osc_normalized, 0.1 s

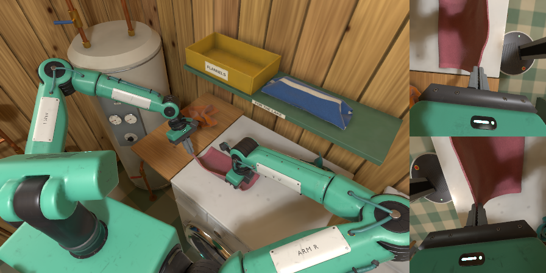R 452 -213 128, 2 6 -100, 96 -29 0, 3. L 518 14 143, -11 -36 -93, -93 36 -3, 2. Base. Camera 11 -306 899, 59 29 -75, 41 -91 -3

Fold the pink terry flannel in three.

[-0.040, 0.013, -0.034, 0.000, 0.000, 0.000, 1.00, -0.043, 0.011, -0.035, 0.000, 0.000, 0.000, 0.99, 0.000, 0.000, 0.000]
